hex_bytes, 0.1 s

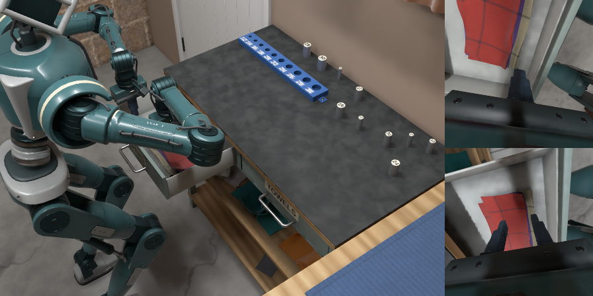R -220 1089 1130, -1 100 0, -84 -1 -54, 44. L -358 1092 1277, 0 100 1, -84 0 -54, 0. Base. Camera 1884, -4 71 71, 100 6 0

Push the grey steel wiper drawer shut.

81E7B47AA80A80A7D599580082D7EB800800800FF8800800800
